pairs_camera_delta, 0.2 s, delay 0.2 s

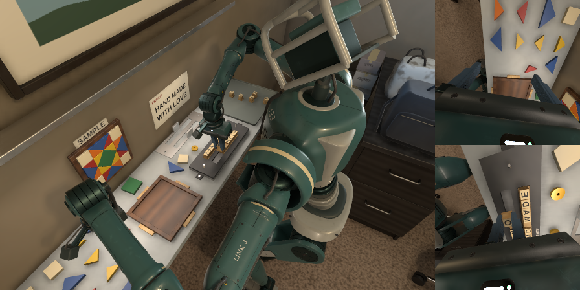R 8 3 995, 15 67 72, -86 -27 43, 17. L -251 243 649, 0 68 73, -77 -46 43, 110. Base. Camera 802, -1 -68 -73

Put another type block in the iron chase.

R: position x=+0 y=+2 z=+3 rotation rx=-0.1 ry=-0.3 rz=+0.1 grip=-8 | L: position x=+0 y=+0 z=+0 | base forward=+0 left=+0 turn_left=+0.0
